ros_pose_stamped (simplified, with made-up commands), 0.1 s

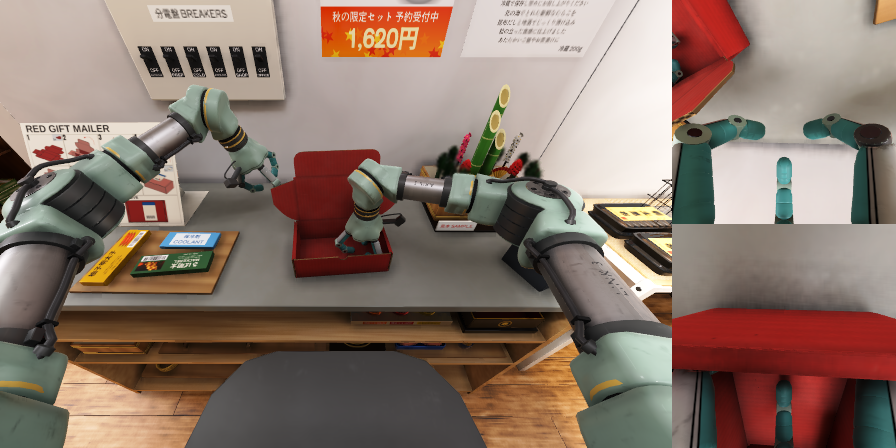R 544 -70 -1, 6 1 -100, -91 41 -5, 38, tips 0 -28 131, 23 13 128, -22 13 129. L 675 181 136, 26 -32 -91, -18 91 -37, 46, tips 0 31 133, 26 -15 133, -27 -15 132. Base. Head 0 42. Camera 108 1 499, 74 0 -67, 0 -100 0
right_pose: {position: {x: 0.5443, y: -0.0703, z: -0.0011}, orientation: {x: -0.543, y: 0.839, z: -0.014, w: 0.026}}
right_gripper: {position: 0.0377}
right_thumb: {thumb_x: 0.0000, thumb_y: -0.0284, thumb_z: 0.1306}
right_index: {index_x: 0.0229, index_y: 0.0130, index_z: 0.1280}
right_middle: {middle_x: -0.0223, middle_y: 0.0128, middle_z: 0.1292}
left_pose: {position: {x: 0.6754, y: 0.1806, z: 0.1361}, orientation: {x: -0.113, y: 0.971, z: -0.176, w: 0.113}}
left_gripper: {position: 0.0459}
left_thumb: {thumb_x: 0.0000, thumb_y: 0.0314, thumb_z: 0.1331}
left_index: {index_x: 0.0265, index_y: -0.0154, index_z: 0.1330}
left_middle: {middle_x: -0.0268, middle_y: -0.0152, middle_z: 0.1325}
base: {forward: 0.0000, left: 0.0000, turn_left: 0.000}
head: {pan: -0.001, tilt: 0.731}

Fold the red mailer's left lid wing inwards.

right_pose: {position: {x: 0.5433, y: -0.0705, z: -0.0112}, orientation: {x: -0.543, y: 0.839, z: -0.012, w: 0.024}}
right_gripper: {position: 0.0439}
right_thumb: {thumb_x: 0.0000, thumb_y: -0.0299, thumb_z: 0.1327}
right_index: {index_x: 0.0259, index_y: 0.0150, index_z: 0.1320}
right_middle: {middle_x: -0.0253, middle_y: 0.0148, middle_z: 0.1322}
left_pose: {position: {x: 0.6732, y: 0.1752, z: 0.1336}, orientation: {x: -0.111, y: 0.972, z: -0.176, w: 0.112}}
left_gripper: {position: 0.0460}
left_thumb: {thumb_x: 0.0000, thumb_y: 0.0313, thumb_z: 0.1331}
left_index: {index_x: 0.0266, index_y: -0.0155, index_z: 0.1330}
left_middle: {middle_x: -0.0270, middle_y: -0.0152, middle_z: 0.1324}
